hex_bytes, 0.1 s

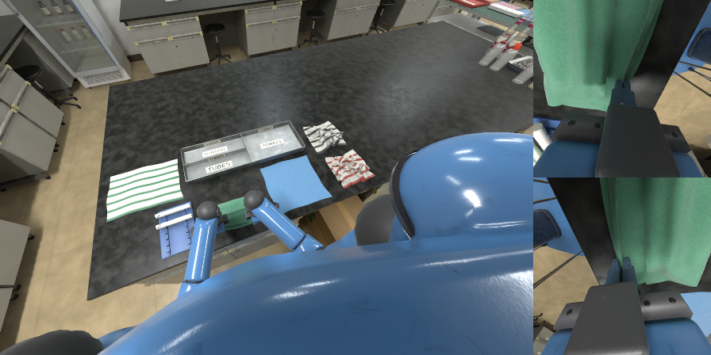R -48 832 267, 0 100 0, -35 0 94, 8. L -207 832 224, 0 100 0, 35 0 -94, 2. Base. Head -21 59. Camera 1625, 0 86 52, 100 0 0

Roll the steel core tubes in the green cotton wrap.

8028137D4800800800EE97FC7EF7D3800800800FFF800800800800800
